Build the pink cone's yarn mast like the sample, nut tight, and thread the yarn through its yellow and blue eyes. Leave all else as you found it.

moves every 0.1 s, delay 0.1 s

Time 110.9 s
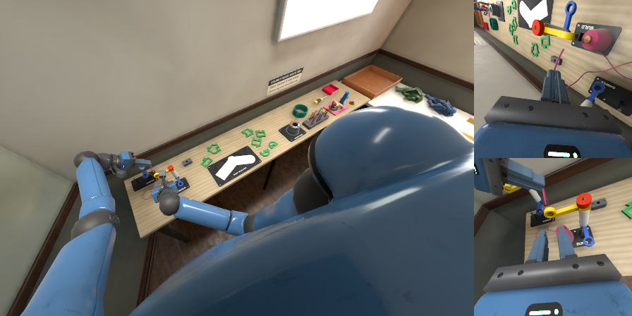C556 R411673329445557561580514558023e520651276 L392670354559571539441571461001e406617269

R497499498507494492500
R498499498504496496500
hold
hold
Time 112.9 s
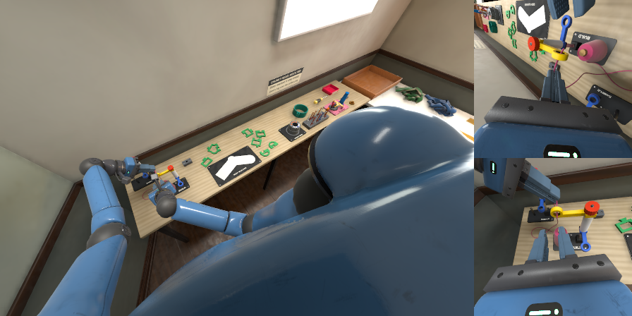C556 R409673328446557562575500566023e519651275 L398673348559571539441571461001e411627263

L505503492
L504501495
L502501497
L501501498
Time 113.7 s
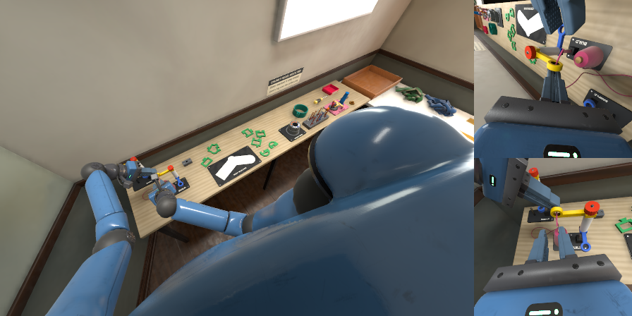C556 R409673328446557562575500566023e519651275 L400674345559571539441571461001e414631259

hold
hold
hold
R499503504
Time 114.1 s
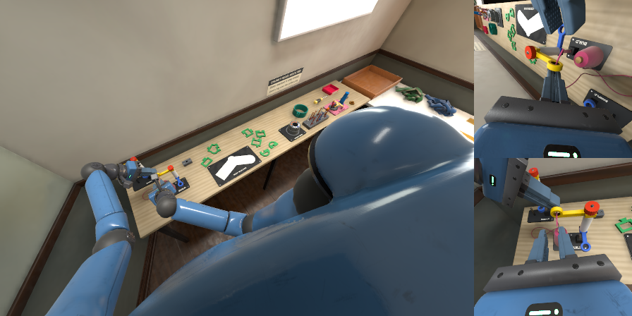C556 R409673328446557562575500566023e519651275 L400674345559571539441571461001e414631259

R498506508500499499500
R496508513
R494509516
R494508514
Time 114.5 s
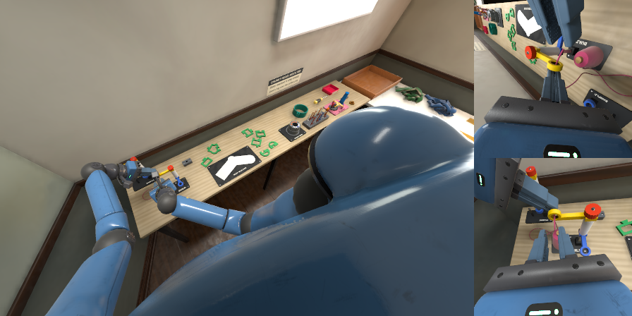C556 R408676332446557561575500566023e517650277 L400674345559571539441571461001e414631259

R494504512
R496500508
R498499504
R499500501
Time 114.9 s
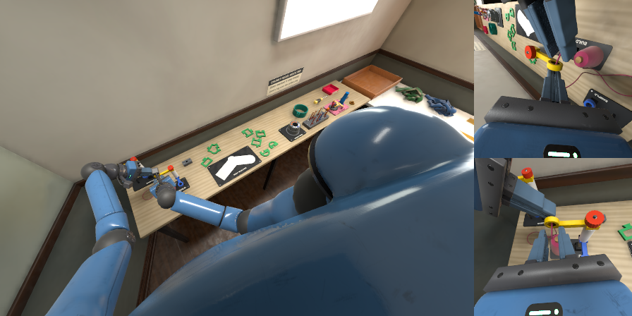C556 R406677337446557561575500566023e514649278 L400674345559571539441571461001e414631259

hold
hold
R500499500500500500477
hold
hold
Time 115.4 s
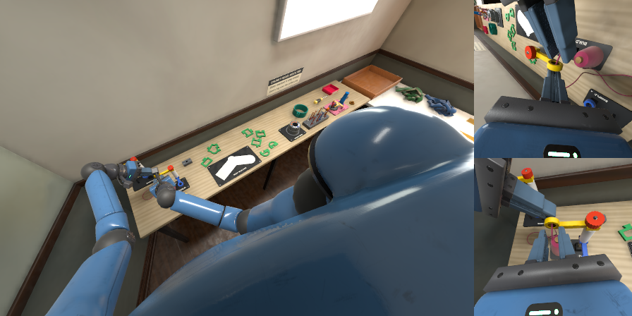C556 R405677337446557561575500566023e514649279 L400674345559571539441571461001e414631259

hold
hold
hold
hold
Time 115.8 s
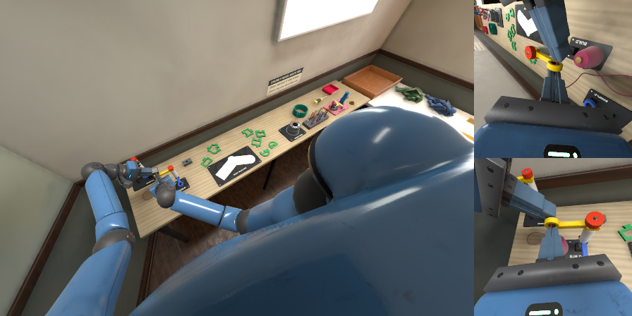C556 R405677337446557561575500566000e514649279 L400674345559571539441571461001e414631259

hold
hold
L500499500500500500523
hold
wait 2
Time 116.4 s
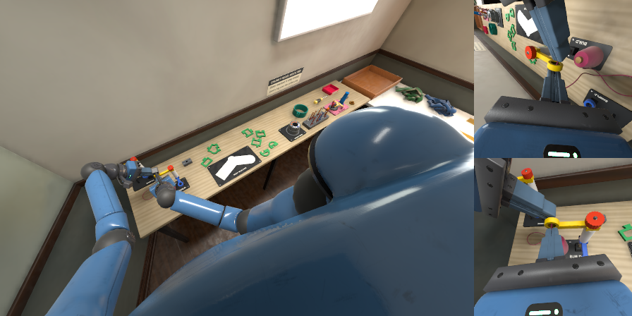C556 R405677337446557561575500566000e514649279 L400674345559571539441571461001e414631259

hold
hold
hold
hold
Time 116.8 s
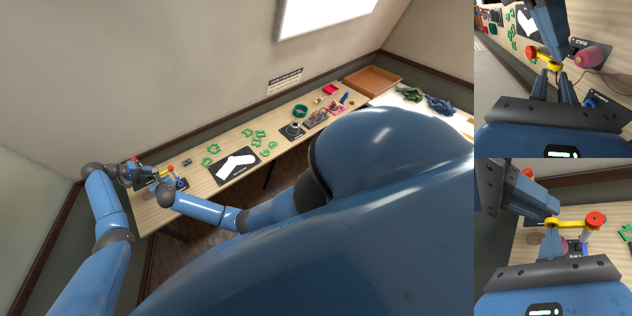C556 R405677337446557561575500566000e514649279 L400674345559571539441571461024e414631259

hold
R504500494
R509500488
R515499484498499501500 L495496497
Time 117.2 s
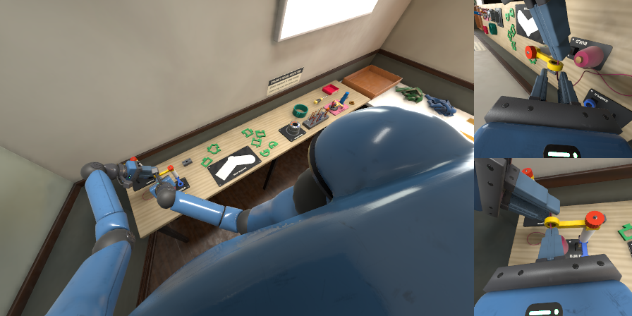C556 R406677336446558561575500566000e515649278 L400674345559571539441571461024e414631259

R520499482496499502500 L489491494
R525499486493499504500 L484485491500499501500
R527498491491499505500 L484483488499497501511
R528498498488499506500 L498484487498490502500
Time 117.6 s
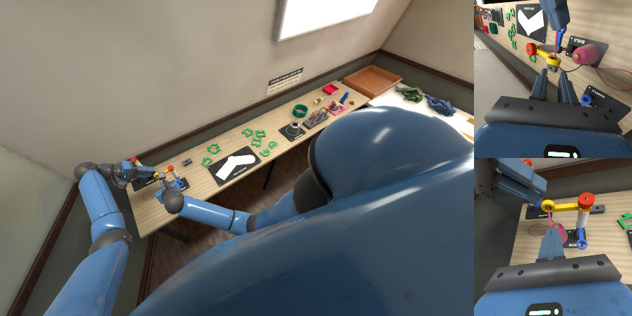C556 R414677329443559557574507567000e525652275 L395671343559571539441571461024e412630258

R528498503486499506500 L516486488497483503500
R530497507484499507500 L531490490498477503500
R532496509483499508500 L541495492499472503500
R533496509483499508500 L546498493500470502500
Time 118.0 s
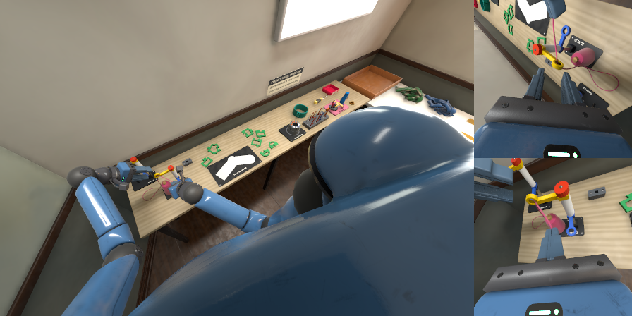C556 R427676330436564543571527565000e537653273 L400665338545574549449567446035e422640248

R532496509482499508500 L546500494502470501500
R531496509482498507500 L544501495505471499500
R530496509482498507500 L542502496507472498500
R530496509482499507500 L537504497508477497500
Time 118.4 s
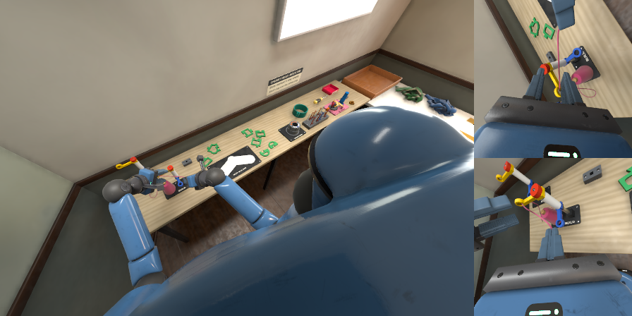C556 R441674334428565524565552555000e542653269 L420664335517573566477568430035e441651230

R530495509482499506500 L530506499508483497500
R528495509483498506500 L522507501505488498500
R525496508485498505500 L514507502503493498500
R519497506488499503500 L508506502502496498500
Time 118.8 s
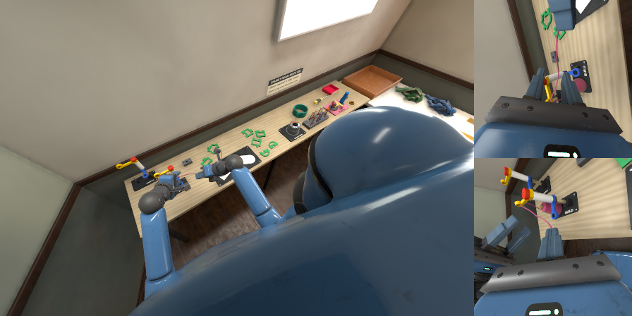C556 R455672338421561505558571540000e541653269 L433667335499566575499575434035e449653216

R513498504492499502500 L504504501501498499500
R508499503495500501500 L502501500
R505499501497500501500
hold
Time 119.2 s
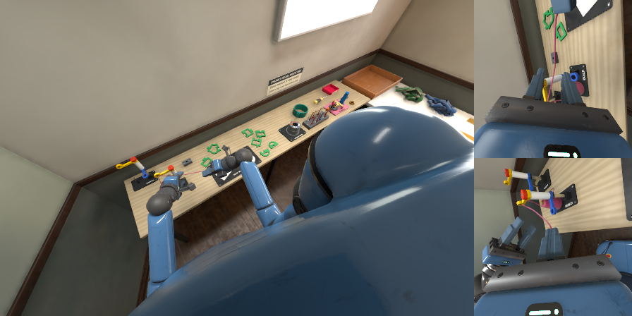C556 R462671340419558496554579530000e540653270 L436668335497564576503576436035e450653214

L500500500
hold
hold
hold
R500500500
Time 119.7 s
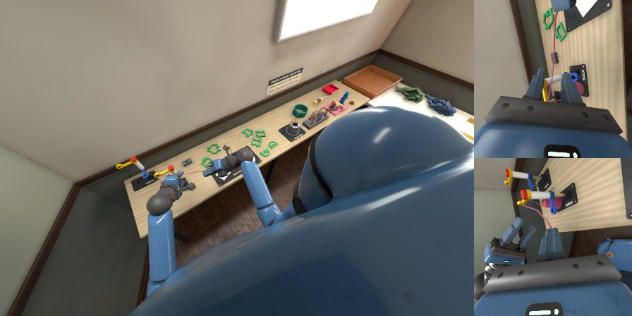C556 R462671340418557495554579529000e540653271 L436668335497565576502576436035e450653214

hold
L500500499
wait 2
L501503504
L502506508
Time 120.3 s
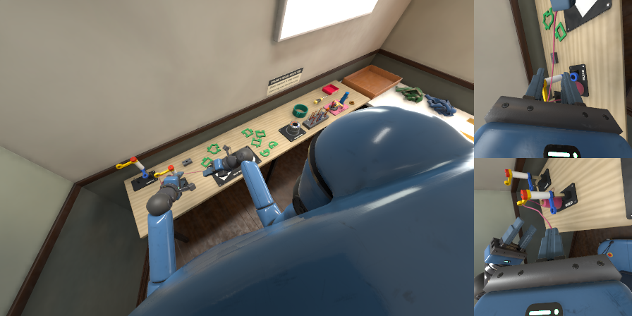C556 R462671340418557495554579529000e540653271 L436668335497565576502576436035e450653214

L503510513501499500500
L503513517
L501513517
L500511513
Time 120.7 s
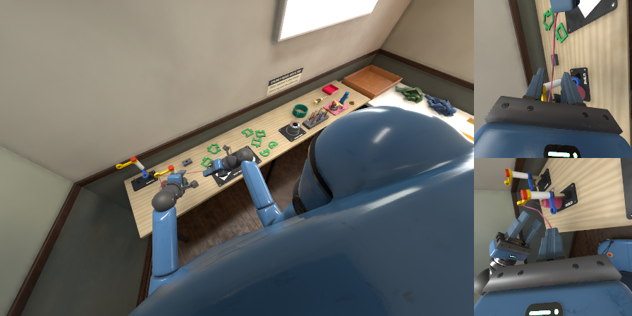C556 R462671340418557495554579529000e540653271 L437673340496564577503577436035e449653218

L500507509
L500504505
hold
hold
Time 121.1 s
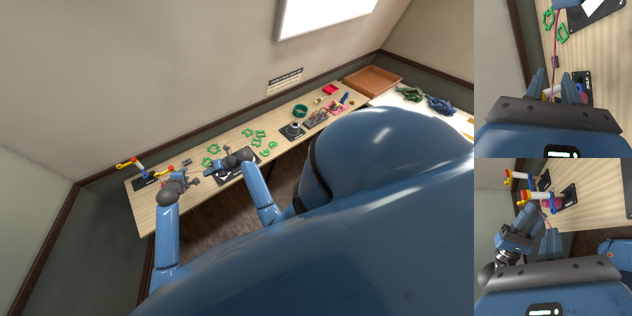C556 R462671340418557495554579529000e540653271 L437677345496564577503577436035e449653221

L500499500500500500465
L500500500
hold
hold
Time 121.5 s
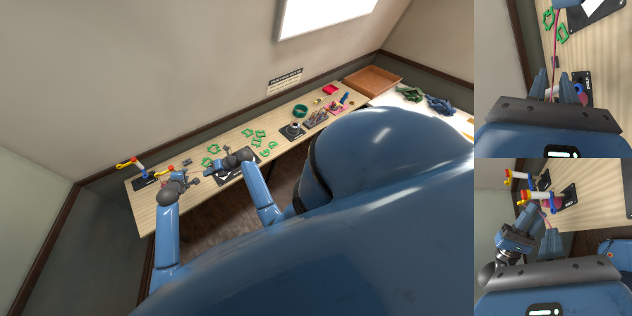C556 R462671340418557495554579529000e540653271 L437677345496564577503577436021e449653222

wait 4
R500500500500500500528
hold
hold
hold
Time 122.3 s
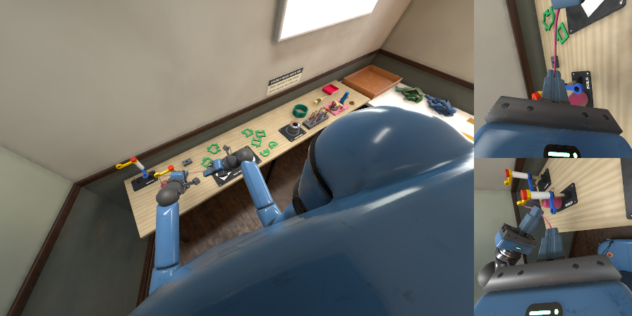C556 R462671340418557495554579529000e540653271 L437677345496564577503577436000e449653222

hold
hold
hold
hold
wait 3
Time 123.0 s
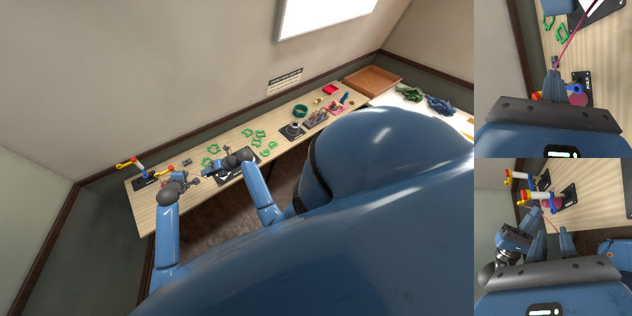C556 R462671340418557495554579529028e540653271 L437677345496564577503577436000e449653222

hold
hold
hold
hold
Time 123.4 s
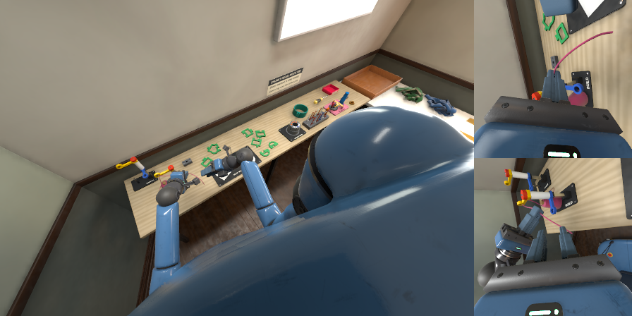C556 R462671340418557495554579529028e540653271 L437677345496564577503577436000e449653222

R505496500500500500540 L500493500
R510493502500500500540 L500487500500499501500
R512493510498499499540 L497482499499496504500
R512494517496498499540 L495481497498494507500
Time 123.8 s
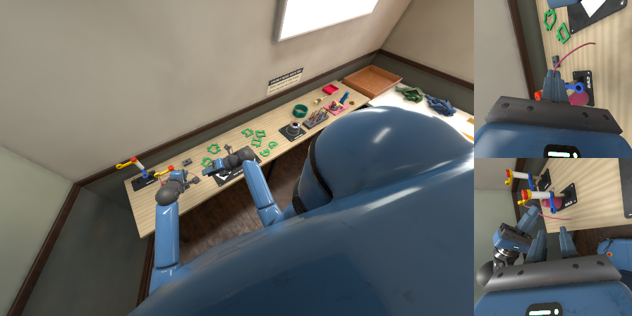C556 R464670341418557495554579529028e540653271 L437674345495564577503577436000e449653222

R509499522494497499540 L493487497497491509500
R505503525493497499539 L491494497497489510500
R502503525494497499500 L490495497498489511500
R501503522495497499500 L490495496499489511500
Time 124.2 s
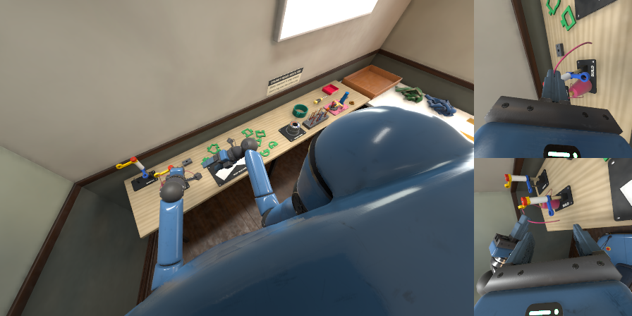C556 R468669350419558487554581525084e537653282 L434668343478565573502575434000e450652224

R501502514497498499500 L491496496500489511500
R501500507498499500500 L493496496500490510500
R501500502 L495496496500493508500
L496497497500495506500
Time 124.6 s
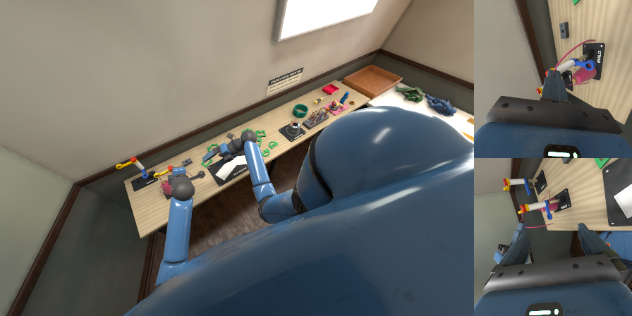C556 R469670356420557481553582522094e535651291 L430666342456560567500574433000e451652226

L497498498500497504500
L498499499500498502500
hold
hold
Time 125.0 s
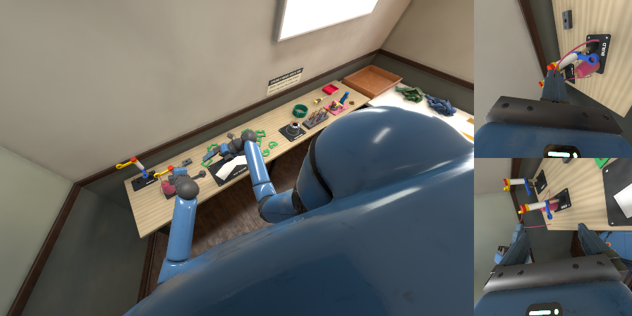C556 R469670357420557481553582522094e535651292 L429665341449557564499574433000e452652226

hold
R500499500
hold
hold
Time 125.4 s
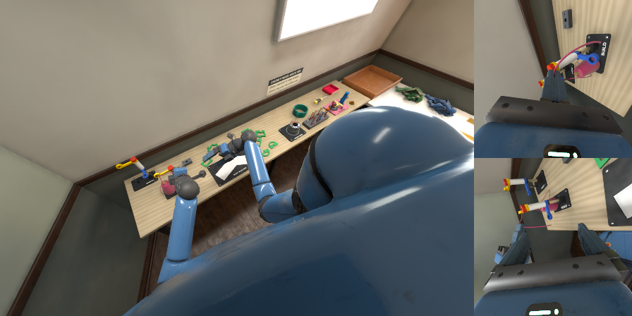C556 R469670357420557481553582522094e535651292 L429665341448557564499574433000e452652227

hold
hold
hold
L500500500
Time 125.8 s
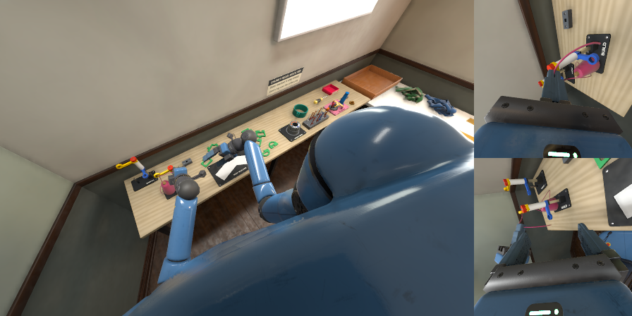C556 R469670357420557481553582522094e535651292 L429665341448557564499574433000e452652227

L499500500
L496501500
L493502500
L490503500
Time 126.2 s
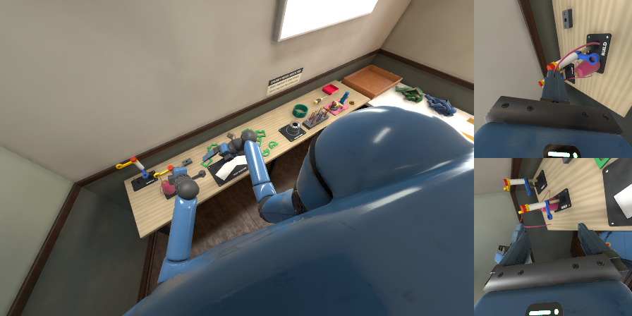C556 R469670357420557481553582522094e535651292 L428666341449557564499574433000e452652227

L487504500
L485505500
L483505499
L484505499
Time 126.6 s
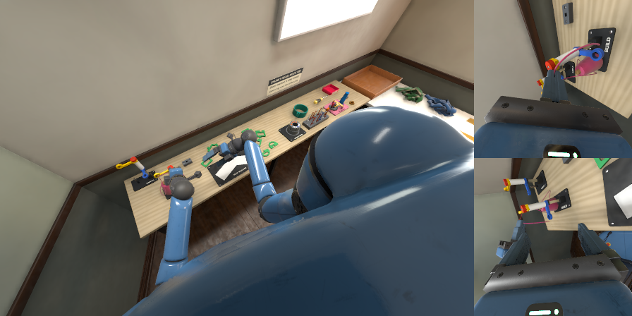C556 R469670357420557481553582522094e535651292 L422668341449557564499574433000e451652226

L486504500
L489503500
L492502500
L495501500
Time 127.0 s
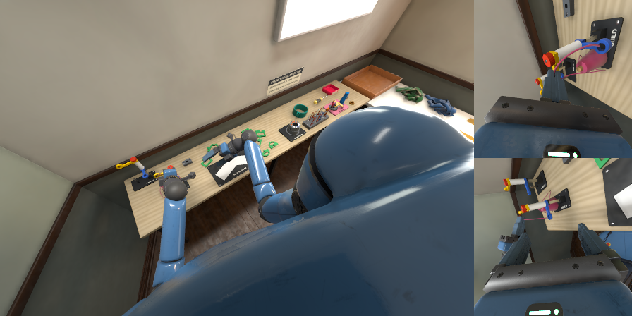C556 R469670357420557481553582522094e535651292 L416670341449557564499574433000e450652226

L498500500
L499503499
L499507498
L499508498
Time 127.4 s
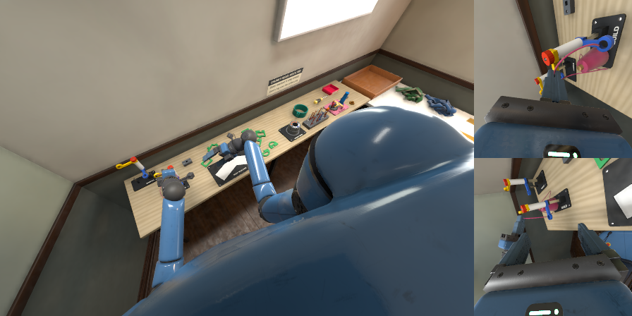C556 R469670357420557481553582522094e535651292 L415671341449557564499574433000e450652225

L499508498
L499508498
L498507498
L498508497
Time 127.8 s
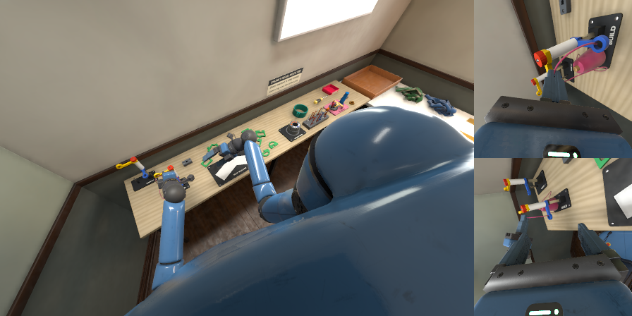C556 R469670357420557481553582522094e535651292 L414674340449557564499574433000e450652224

L498509497
L499510497
L499511497
L500513497
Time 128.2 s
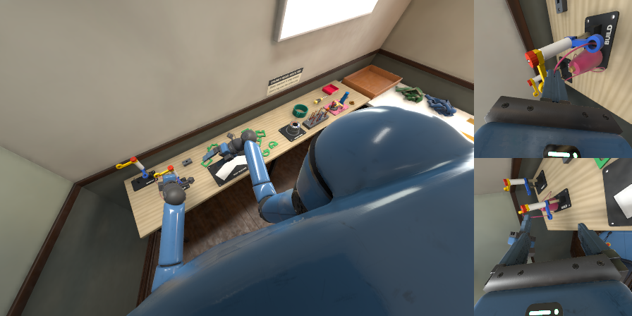C556 R469670357420557481553582522094e535651292 L413678339448557564499574433000e450653222

L501514497
L503516497
L504518497
L505518498
